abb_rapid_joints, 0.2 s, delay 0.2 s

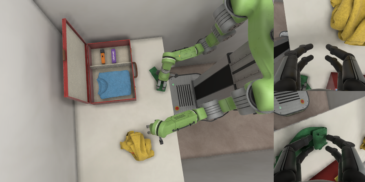R joints -18 -20 18 114 160 119 91, 370 -11 37, 13 41 -90, 27 86 43, 35, tips 19 -25 147, 18 25 147, -18 25 147, -18 -25 147. L joints 13 -29 87 50 128 137 -60, 454 282 111, 0 0 -100, 100 9 0, 33, tips 18 25 147, 18 -25 147, -18 -25 147, -18 25 147. Torso joints 739. Base. Camera 565 253 1257, -2 -19 -98, -99 11 -1
T_ROB_R: MoveAbsJ [-18.2,-19.8,17.7,114.5,160.2,118.6,90.9], vmax, fine, tool0;
T_ROB_R: g_MoveTo 34.7;
T_ROB_R: Set_thumb [18.7,-25.2,147.0];
T_ROB_R: Set_index [18.4,25.5,146.6];
T_ROB_R: Set_middle [-18.4,25.2,146.9];
T_ROB_R: Set_ring [-18.4,-25.3,146.9];
T_ROB_L: MoveAbsJ [12.6,-29.2,87.4,49.5,127.8,137.3,-59.7], vmax, fine, tool0;
T_ROB_L: g_MoveTo 33.4;
T_ROB_L: Set_thumb [18.4,24.7,147.0];
T_ROB_L: Set_index [18.4,-24.7,147.0];
T_ROB_L: Set_middle [-18.4,-24.7,146.8];
T_ROB_L: Set_ring [-18.4,24.9,146.8];
Set_torso [739.4];
Set_base [0.0,0.0,0.0];

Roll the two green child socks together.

T_ROB_R: MoveAbsJ [-20.7,-19.8,23.3,113.1,145.7,132.4,84.3], vmax, fine, tool0;
T_ROB_R: g_MoveTo 38.7;
T_ROB_R: Set_thumb [18.7,-27.1,147.0];
T_ROB_R: Set_index [18.4,27.7,146.7];
T_ROB_R: Set_middle [-18.4,27.5,146.9];
T_ROB_R: Set_ring [-18.4,-27.5,146.9];
T_ROB_L: MoveAbsJ [12.6,-29.1,87.3,49.5,127.9,137.3,-59.7], vmax, fine, tool0;
T_ROB_L: g_MoveTo 33.5;
T_ROB_L: Set_thumb [18.4,24.1,147.0];
T_ROB_L: Set_index [18.4,-24.1,147.0];
T_ROB_L: Set_middle [-18.4,-24.1,146.8];
T_ROB_L: Set_ring [-18.4,25.1,146.7];
Set_base [-0.1,0.0,0.0];
